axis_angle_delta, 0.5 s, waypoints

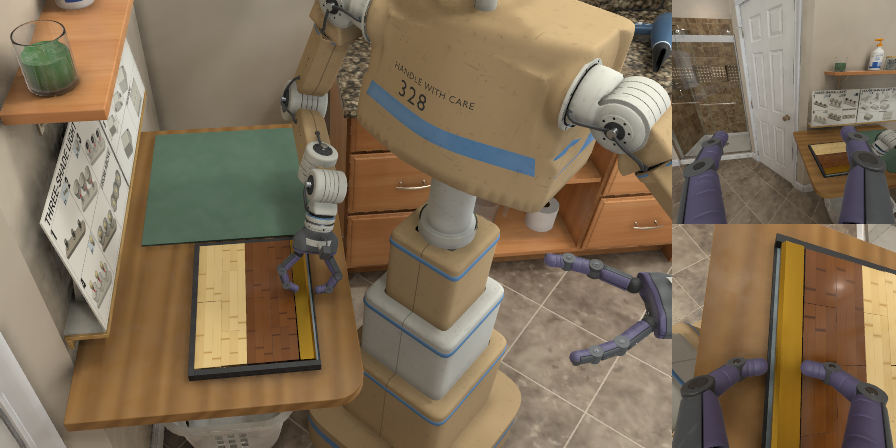R 317 -127 29, 44 16 -88, 72 -64 24, 33, tips 0 -25 130, 0 25 131. L 371 378 467, 65 -76 -7, -76 -65 2, 126, tips 0 75 146, 0 -74 147. Base. Camera 952 498 1119, -54 -46 -71, -66 75 1

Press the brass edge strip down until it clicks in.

right position: -0.6 0.5 -1.2; rotation: 0.68 0.73 0.02 2.4; gripper: 3.4; thumb: 0.0 -0.1 0.0; index: 0.0 0.0 0.0
left position: 0.0 0.0 0.0; rotation: 0.73 -0.68 0.13 0.1
